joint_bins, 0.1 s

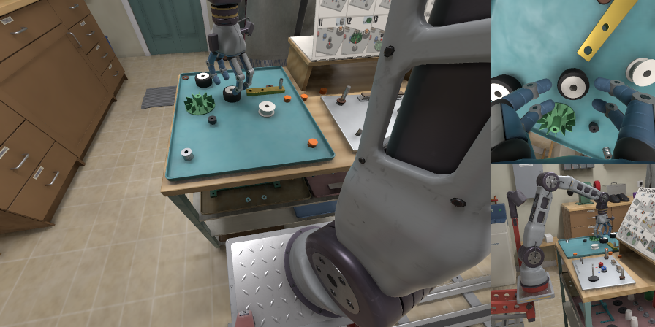R joints -17 16 101 0 64 160, 803 148 50, 0 0 -100, -79 -61 0, 60, tips 19 -38 138, 18 38 138, -18 38 139, -18 -38 139. Torso joints 156. Base. Camera 318 179 317, 57 -9 -81, -16 -99 0

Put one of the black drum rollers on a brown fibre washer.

128 130 131 128 123 128 121 128 128 128 128 128 128 128 128 128 128 128 128 128 128 128 128
